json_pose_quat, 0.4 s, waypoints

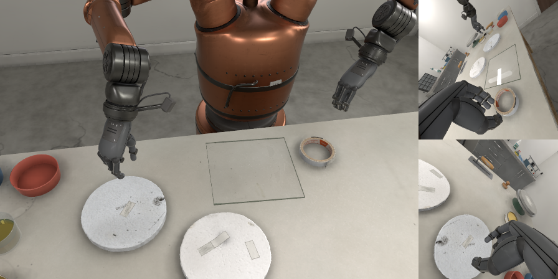R 602 -411 134, -14 9 -99, 82 -54 -17, 21, tips 13 16 105, 13 63 105, 6 36 62, -8 34 55. L 467 125 131, 1 -2 -100, -60 80 -3, 22, tips 12 -22 104, 17 -56 105, 3 -56 105, -10 -56 102. Camera 1086 -317 697, -68 11 -72, 15 99 1
{"right": {"position": [0.602, -0.411, 0.134], "rotation": [0.074, -0.878, -0.471, 0.042], "gripper": 0.021, "thumb": [0.013, 0.016, 0.105], "index": [0.013, 0.063, 0.105], "middle": [0.006, 0.036, 0.062], "ring": [-0.008, 0.034, 0.055]}, "left": {"position": [0.467, 0.125, 0.131], "rotation": [0.003, -0.315, 0.949, -0.012], "gripper": 0.022, "thumb": [0.012, -0.022, 0.104], "index": [0.017, -0.056, 0.105], "middle": [0.003, -0.056, 0.105], "ring": [-0.010, -0.056, 0.102]}}

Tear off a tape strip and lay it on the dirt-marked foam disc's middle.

{"done": true}
